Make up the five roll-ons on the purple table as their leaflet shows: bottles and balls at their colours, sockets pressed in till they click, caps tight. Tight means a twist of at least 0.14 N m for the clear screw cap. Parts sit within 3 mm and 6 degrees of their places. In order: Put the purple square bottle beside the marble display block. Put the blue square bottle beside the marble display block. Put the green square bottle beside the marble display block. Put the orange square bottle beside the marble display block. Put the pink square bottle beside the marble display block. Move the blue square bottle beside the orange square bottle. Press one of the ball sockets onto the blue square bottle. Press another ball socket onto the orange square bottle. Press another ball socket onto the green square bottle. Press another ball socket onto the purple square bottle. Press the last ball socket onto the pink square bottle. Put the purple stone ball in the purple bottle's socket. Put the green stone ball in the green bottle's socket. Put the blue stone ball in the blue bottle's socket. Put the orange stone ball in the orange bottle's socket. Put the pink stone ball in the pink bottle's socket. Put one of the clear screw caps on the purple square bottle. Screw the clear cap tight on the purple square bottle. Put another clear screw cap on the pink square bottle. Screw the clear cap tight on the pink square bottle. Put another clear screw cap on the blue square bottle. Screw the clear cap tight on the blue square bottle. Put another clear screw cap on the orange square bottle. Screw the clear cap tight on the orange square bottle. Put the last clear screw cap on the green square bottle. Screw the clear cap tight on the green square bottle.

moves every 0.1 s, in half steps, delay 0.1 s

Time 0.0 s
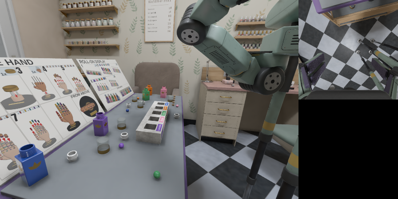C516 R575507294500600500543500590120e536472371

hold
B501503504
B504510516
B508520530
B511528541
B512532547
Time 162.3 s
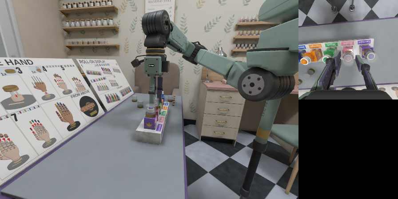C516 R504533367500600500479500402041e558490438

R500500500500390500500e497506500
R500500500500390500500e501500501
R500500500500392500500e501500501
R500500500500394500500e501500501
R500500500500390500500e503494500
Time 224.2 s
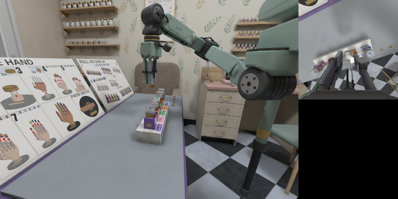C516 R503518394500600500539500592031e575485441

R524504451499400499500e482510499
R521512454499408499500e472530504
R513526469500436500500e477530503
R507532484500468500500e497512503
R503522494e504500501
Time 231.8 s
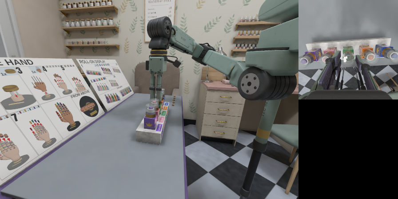C516 R508533383500600500519500598041e573491443

R500500500500430500460
R500500500500476500460
R500500500500532500500
R500500500500580500500e518456490
R500500500500600500500
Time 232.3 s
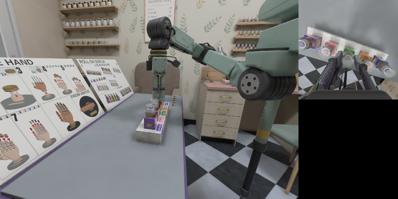C516 R508533383500600499508501600031e575487442

R500500500500602500500
R500500500501602499500e507480493
R500500500501600499500e497502500
R500500500500602500500e500500500
R500500500500602500500e499504501
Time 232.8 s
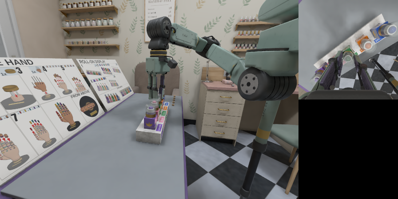C516 R508533383500600500581500558031e577482441

R500500500500604500500e500500500
R500500500500602500500e500500500
R500500500500604500500e499504501
R500500500500600500500e500500500
R500500500500604500500e501496499
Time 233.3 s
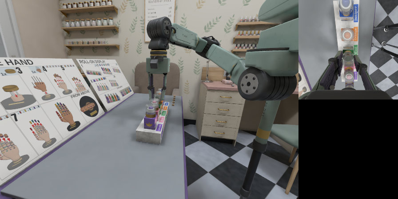C516 R508534383500600500594500465031e577483441

R500500500500604500500e504492498
R500500500500602500500e500502500
R500500500500604500500e500502500
R500500500500600500500e500502500
R500500500500600500500e499504501
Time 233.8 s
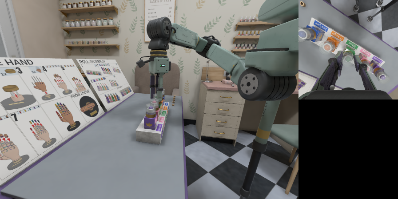C516 R508534383500600500522500403031e577482440

R500500500500602500500e500498500
R500500500500606500500e499502501
R500500500500604500500e500500500
R500500500500602500500e500502500
R500500500500604500500e497506500
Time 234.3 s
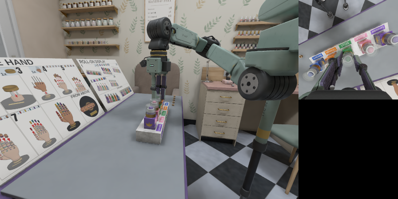C516 R508534383500600500431500427031e577482441

R500500500500600500500e500500500
R499500501500602500500e497502500
R500500500500604500500e503490497
R500500500500602500500
R500500500500594500500e514468488
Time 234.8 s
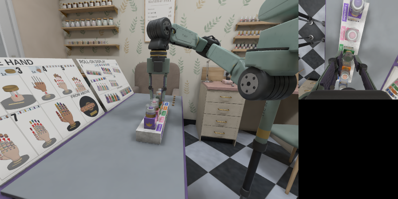C516 R508534383500600500401500515031e577482441

R500500500500560500500
R500500500500522500500e499500499
hold
hold
R500500500500452500510
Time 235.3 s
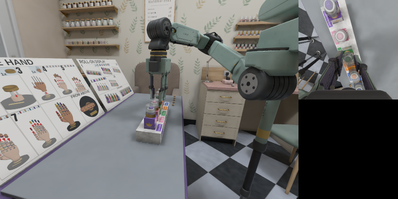C516 R508534383500600500414500550031e579478439

R500500500500406500500
R500500500500392500500e475558518
R500500500501390501500
R500500500501390501500
R500500500500392500500e490516502
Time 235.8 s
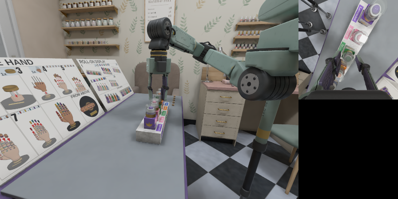C516 R508534383500600500406499466041e574489443

R500500500501392499500e500492497
R500500500500392500500e499498499
R500500500500390500500e503496500
R500500500500392500500e501494499
R501500499500392500500e500500500
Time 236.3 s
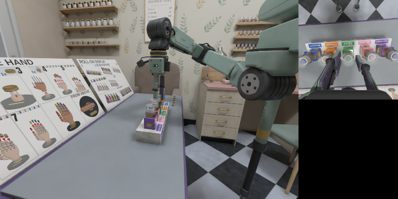C516 R508534383500600500481500402041e573491443

R500500500500388500500e503496500
R500500500500390500500e500500500
R500500500500392500500e503496500
R500500500500392500500e499506501
R500500500500390500500e499504501
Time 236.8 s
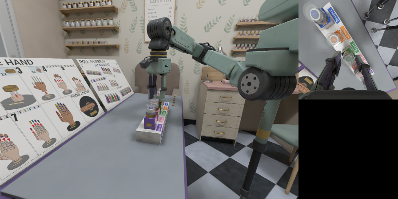C516 R508534383500600500576500435041e573490443

R500500500500390500500e499504501
R500500500500392500500e500500500
R500500500500392500500e500496497
R500500500500392500500e500500500
R500500500500390500500e504492498
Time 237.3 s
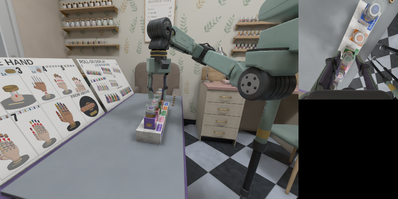C516 R508534383500600500594500533041e573491443

R500500500500390500500e501496499
R500500500500392500500e500500500
R500500500500392500500e496508502
R500500500500392500500e497504500
R500500500500398500460
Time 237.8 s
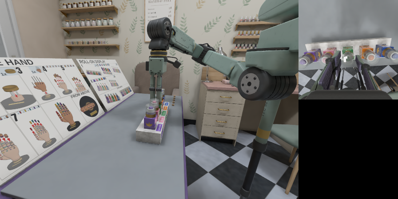C516 R508534383500600500519500598041e573491443

R499500501500430500460
R499502501500474500460
R500500500500534500462e510476495
R503500500501580499500
R501500501501600499500
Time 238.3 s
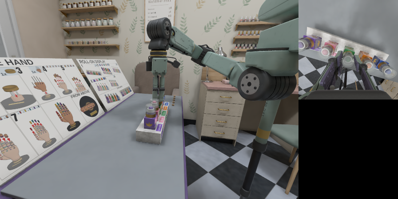C516 R508534383500600500499500600032e572493443

R500500500500602500500
R500500500500602500500
R500500500500604500500e511478494
R500500500500602500500e501502501
R500500500500602500500e500500500
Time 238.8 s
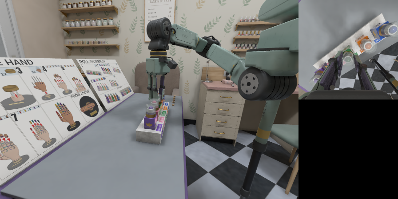C516 R508534383500600500587500549031e577483441

R500500500500602500500e499504501
R500500500501602501500e500502500
R500500500501604501500e500502500
R500500500500604500500e499504501
R500500500500602500500e501496499
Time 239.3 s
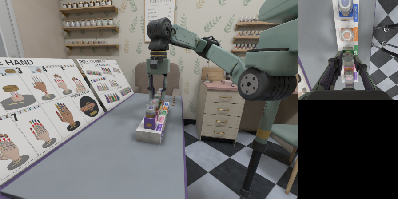C516 R508534383500600500593500464031e577483441

R500500500500602500500e501494499
R500500500500602500500e503492497
R500500500500604500500e497504500
R500500500501602501500e500502500
R500500500500602500500e499500499
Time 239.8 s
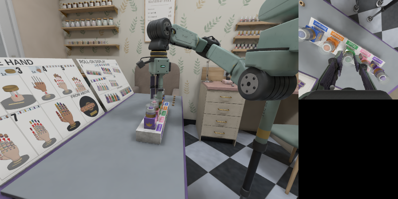C516 R508534383500600500522500402031e577482441

R499500501500602500500e497504500
R499500501500604500500e499498499
R499500501500602500500e497502500
R500500500501604501500e500500500
R500500500503602500500e497500500
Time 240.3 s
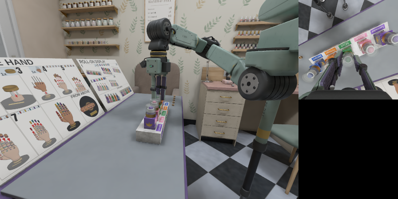C516 R508534383500600499432500427031e577483441

R499500501501604499500e500492497
R499500501500602500500e503494497
R501500501500604500500e508484494
R501500501500604500500e506490497
R500500500500598500500e504488496
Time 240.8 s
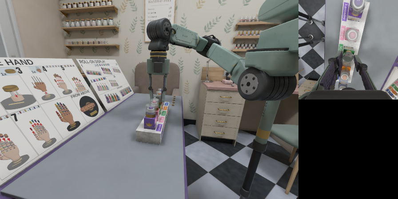C516 R508535383500600500403500525032e578481440

R499500499500560500500
R500500500500522500500
hold
hold
R500500500500502500510
hold
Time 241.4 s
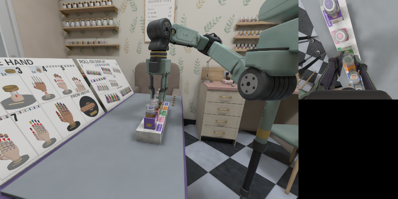C516 R508535383500600500413500550031e578479440

hold
hold
R500490500500500500518
R500474500
R503452500
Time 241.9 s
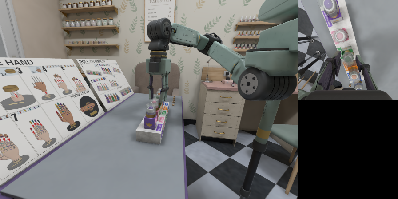C516 R508533383500600500414500550048e579478439

R507430498
R513420495
R524420492e511480491
R529434492e507496498
R528460494e507500501
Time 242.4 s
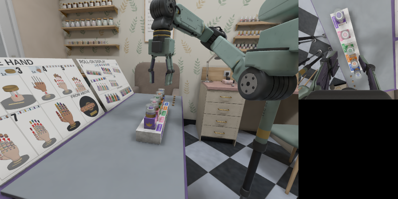C516 R512513381499600500414499550059e582472437

R518484495e506498500
hold
R501500499
hold
hold
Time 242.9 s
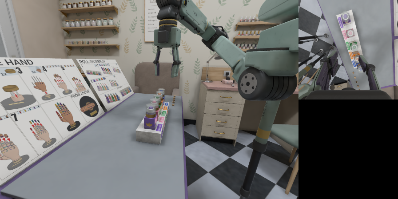C516 R515510381500600500414500550059e582472437

hold
hold
hold
hold
hold
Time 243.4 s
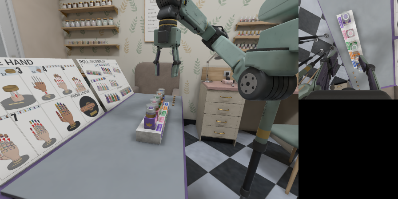C516 R515510381500600500414500550059e582472437

done
